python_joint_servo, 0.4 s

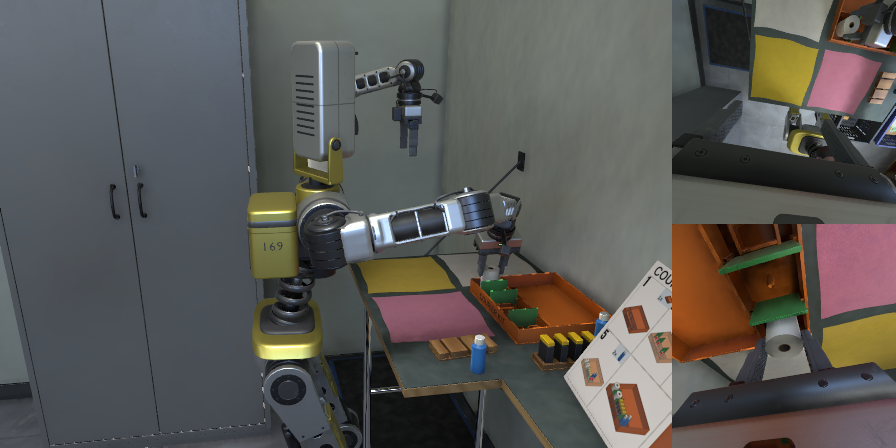R joints 100 0 -111 61 -59 62 -39, 511 90 78, -1 31 -95, -100 -4 0, 47. L joints -6 135 42 101 -37 104 -141, 310 258 388, 0 0 -100, 0 -100 0, 110. Torso joints 438. Base. Camera -30 -1273 674, 8 95 -31, 100 -9 -1
right.servo_j([1.745, -0.006, -1.941, 1.067, -1.032, 1.084, -0.683])
right.gripper.move(0.047)
left.servo_j([-0.108, 2.364, 0.741, 1.766, -0.651, 1.820, -2.463])
left.gripper.move(0.110)
torso.move(0.438)
base.move(0.000, 0.000, 0.000)

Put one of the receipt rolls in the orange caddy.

right.servo_j([1.729, -0.007, -1.949, 1.066, -1.041, 1.069, -0.685])
right.gripper.move(0.042)
